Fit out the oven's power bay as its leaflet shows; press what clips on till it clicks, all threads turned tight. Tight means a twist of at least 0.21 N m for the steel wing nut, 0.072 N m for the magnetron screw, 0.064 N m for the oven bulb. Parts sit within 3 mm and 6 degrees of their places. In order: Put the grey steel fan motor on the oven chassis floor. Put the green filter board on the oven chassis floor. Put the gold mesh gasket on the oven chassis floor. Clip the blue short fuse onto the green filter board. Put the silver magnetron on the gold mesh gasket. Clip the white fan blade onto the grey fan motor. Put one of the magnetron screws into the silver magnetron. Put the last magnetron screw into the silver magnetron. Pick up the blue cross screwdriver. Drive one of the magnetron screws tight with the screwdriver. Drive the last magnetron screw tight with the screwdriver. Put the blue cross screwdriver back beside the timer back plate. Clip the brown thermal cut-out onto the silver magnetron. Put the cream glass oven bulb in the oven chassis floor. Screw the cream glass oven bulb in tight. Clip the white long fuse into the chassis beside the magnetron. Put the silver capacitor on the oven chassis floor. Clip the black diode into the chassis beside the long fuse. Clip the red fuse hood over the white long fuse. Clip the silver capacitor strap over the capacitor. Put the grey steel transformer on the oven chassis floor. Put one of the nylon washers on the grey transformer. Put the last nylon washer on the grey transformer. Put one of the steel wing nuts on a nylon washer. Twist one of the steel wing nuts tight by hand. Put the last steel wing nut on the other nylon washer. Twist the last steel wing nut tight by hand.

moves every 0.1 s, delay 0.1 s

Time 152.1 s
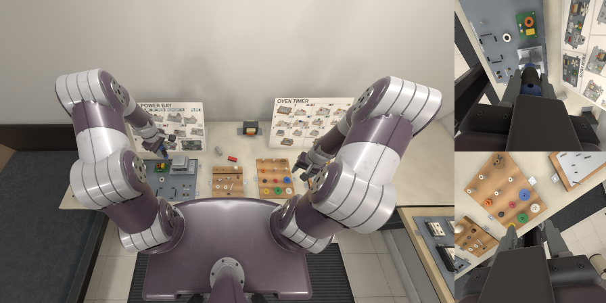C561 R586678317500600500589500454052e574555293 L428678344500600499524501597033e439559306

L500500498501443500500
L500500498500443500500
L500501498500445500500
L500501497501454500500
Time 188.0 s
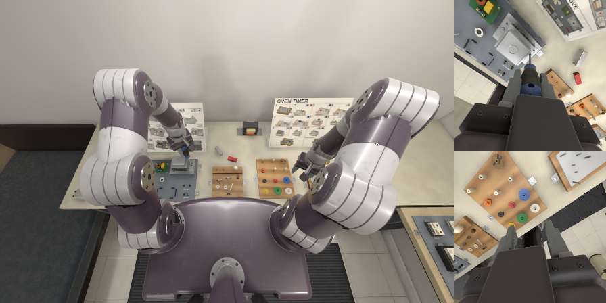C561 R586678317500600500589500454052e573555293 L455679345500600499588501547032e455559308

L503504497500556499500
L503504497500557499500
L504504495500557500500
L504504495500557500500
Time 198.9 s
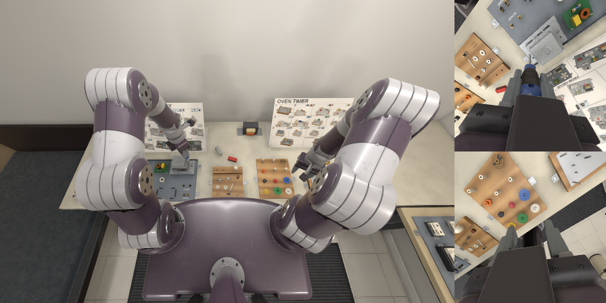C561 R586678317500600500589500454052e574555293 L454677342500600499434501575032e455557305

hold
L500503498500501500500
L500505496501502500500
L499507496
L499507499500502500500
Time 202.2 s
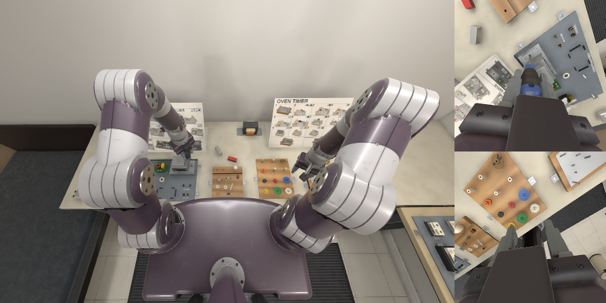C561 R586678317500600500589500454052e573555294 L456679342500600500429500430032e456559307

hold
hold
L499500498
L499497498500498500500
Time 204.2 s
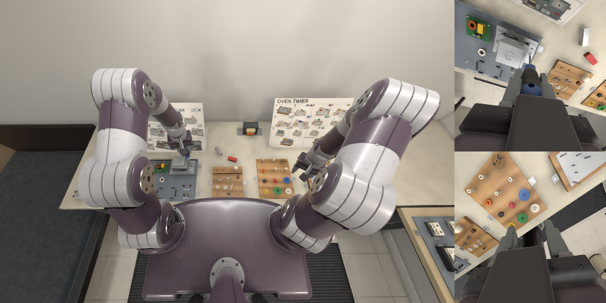C561 R586678317500600500589500454052e574555293 L455677345500600499595500530032e455558307

L496500496500444500500
L497499495501445500500
L498499494501445500500
L499500494500445500500
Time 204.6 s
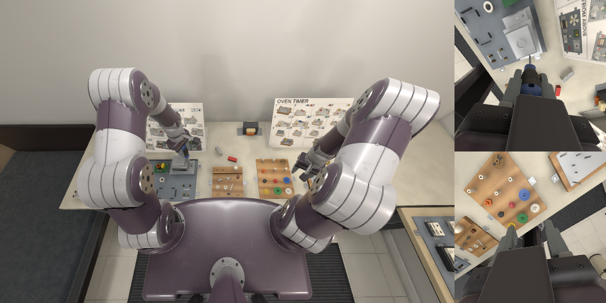C561 R586678317500600500589500454052e574555293 L454677344500600500541500591032e455558306

L500501494500444500500
L500500495500446500500
L501500496500455500500
L501500496500467500500
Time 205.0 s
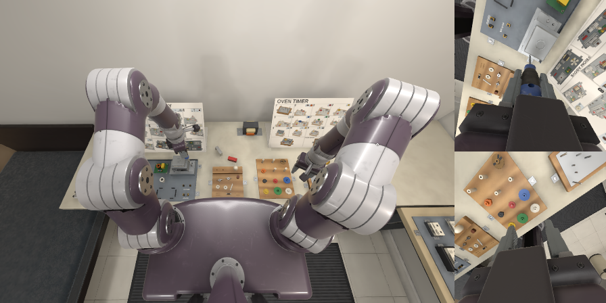C561 R586678317500600500589500454052e574555293 L453677343500600500460500592032e455557305

L500500497500482500500
L500500498500494500500
hold
hold
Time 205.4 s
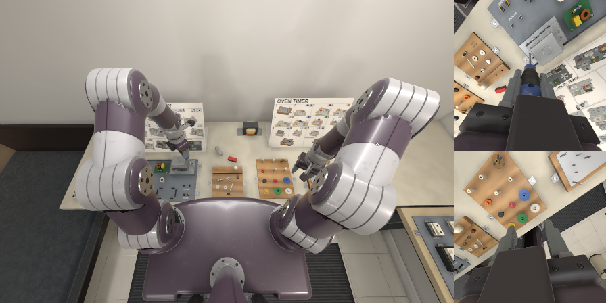C561 R586678317500600500589500454052e574555293 L454677342500600499434501575032e455557305

L500502498500488500500
L500504497500479500500
L500506496501485500500
L499507497501497500500
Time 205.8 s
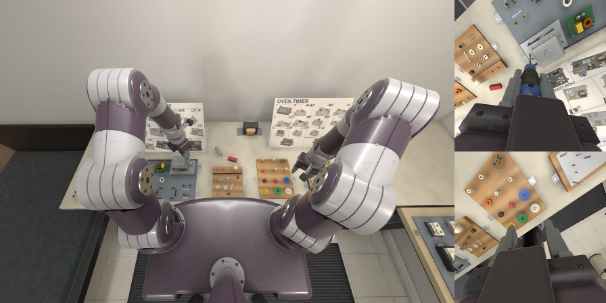C561 R586678317500600500589500454052e574555293 L454678342500600499423501563032e455558306

L499505499500513500500
L498503500500527500500
L498503501500542500500
L498503502500553500500
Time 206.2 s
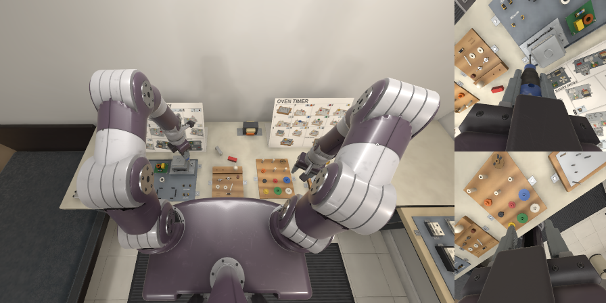C561 R586678317500600500589500454052e574555293 L454679342500600499434500575032e455559307

L499503503500558500500
L499503502501558500500
L499503502501559499500
L502503503500559500500
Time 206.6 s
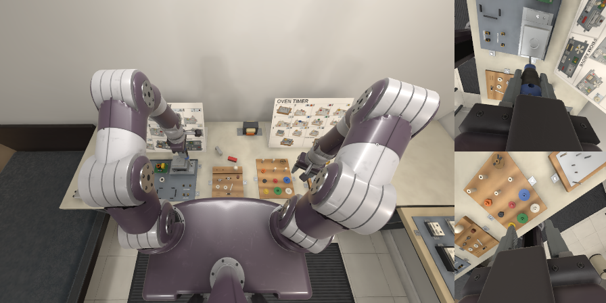C561 R586678317500600500589500454052e574555293 L453679344500600499509501600032e454559308

L502503503500558500500
L504503500501559500500
L503503499501559499500
L504503499500559499500
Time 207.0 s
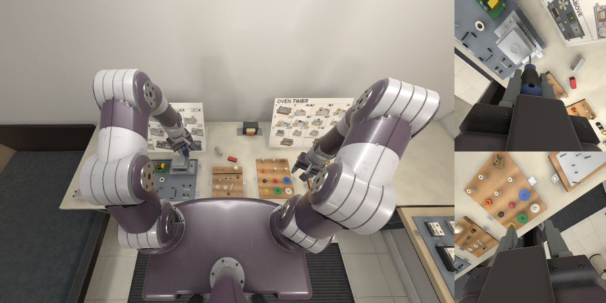C561 R586678317500600500589500454052e573555293 L454679345499600499583501556032e455560308

L504503498500559499500
L504503497500559499500
L503503496500559499500
L503503495500559499500
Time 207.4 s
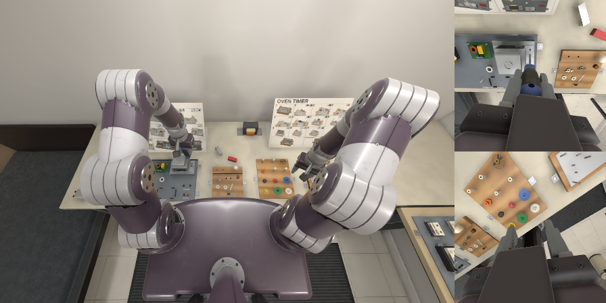C561 R586678317500600500589500454052e574555293 L456679345500600500596500472032e456560308

L503503494500558500500
L502503494500559500500
L502503494499559500500
L501503494499558500500
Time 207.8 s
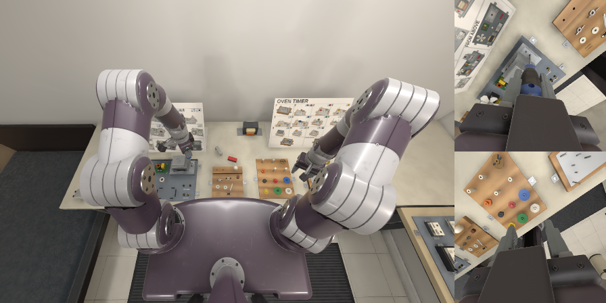C561 R586678317500600500589500454052e573555293 L457679344500600500540500408032e457559308

L498503494499559499500
L497503493500557499500
L498503494500548500500
L498503496500536501500
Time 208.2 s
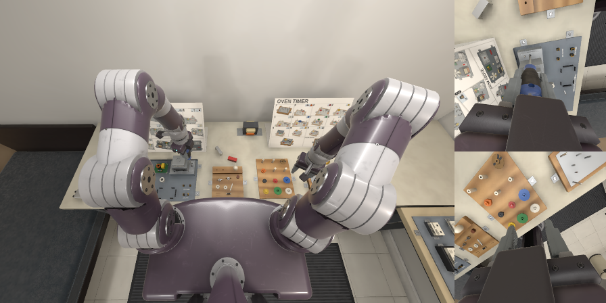C561 R586678317500600500589500454052e574555293 L457679342501600500457500410032e456559307

L498503497500520500500
L498503498500507500500
L499503498
hold
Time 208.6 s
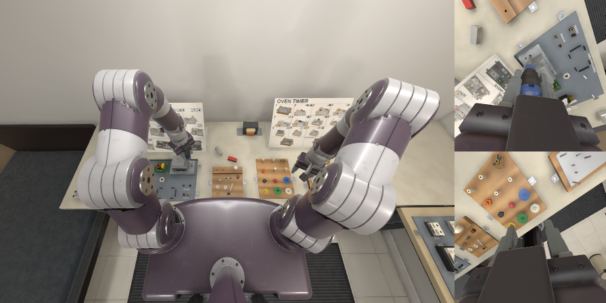C561 R586678317500600500589500454052e573555293 L457679342500600500429500429032e456559307

hold
L499500498
L499497498500498500500
L500496499500488500500
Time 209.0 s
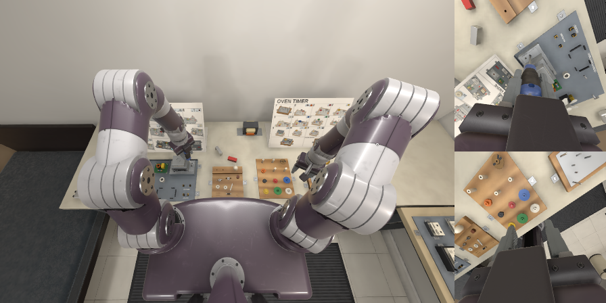C561 R586678317500600500589500454052e573555293 L457679342500600500429500429032e456558306

L500497499500474500500
L501499500500460500500
L501499502500450500500
L501500503500446500500
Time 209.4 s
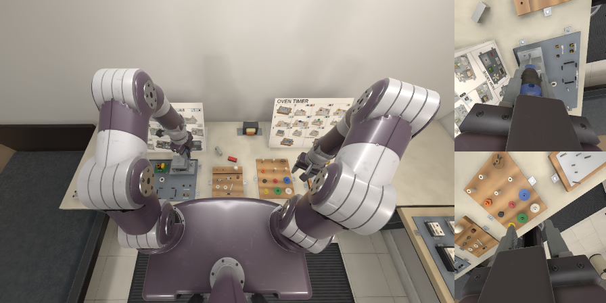C561 R586678317500600500589500454052e574555293 L457678342500600500468500405032e457558306

L500500503500445500500
L499500502500444500500
L498500502500444500500
L498500501500445500500
